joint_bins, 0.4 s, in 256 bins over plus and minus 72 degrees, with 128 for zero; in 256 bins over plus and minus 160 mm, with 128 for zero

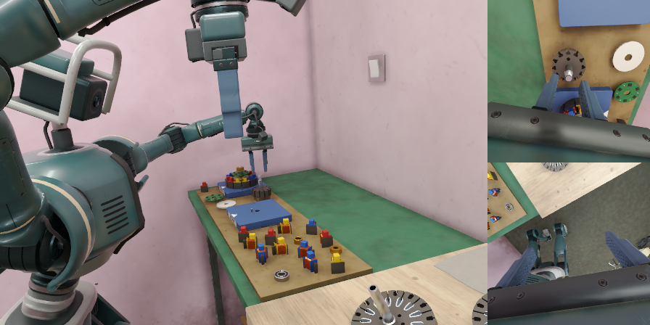R joints -15 143 42 78 -40 111 -155, 385 -298 410, 0 0 -100, 0 -100 0, 110. L joints 97 72 -83 73 -92 103 -89, 456 533 131, 0 1 -100, -100 1 0, 33. Torso joints 329. Base. Camera 389 -768 465, 1 97 -23, 99 -3 -10

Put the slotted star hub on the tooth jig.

128 128 128 128 128 128 128 255 122 130 127 130 128 121 129 77 128 128 128 128
